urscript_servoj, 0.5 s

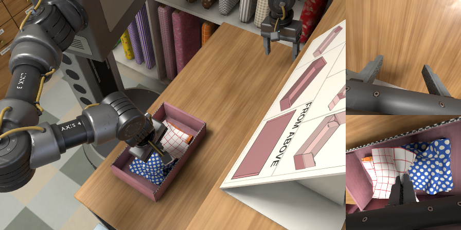R joints 110 68 -123 133 -59 0 -16, 376 -338 53, 6 28 -96, -21 -94 -28, 3. L joints 108 8 -118 81 -62 11 62, 629 91 112, 21 -4 -98, -95 22 -21, 80. Torso joints 628. Base. Camera 647 -710 887, -27 49 -83, 92 38 -8
servoj([1.9121, 1.1894, -2.1446, 2.3194, -1.0241, 0.0001, -0.2802]) # right
rq_move(247) # right
servoj([1.8888, 0.1387, -2.0590, 1.4094, -1.0808, 0.1929, 1.0742]) # left
rq_move(69) # left
set_torso([0.628])
set_base([0.000, 0.000, 0.0000])

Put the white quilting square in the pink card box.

servoj([1.8798, 1.2865, -2.1551, 2.2713, -0.9900, 0.0209, -0.4227]) # right
rq_move(253) # right
set_base([0.000, 0.000, -0.0001])
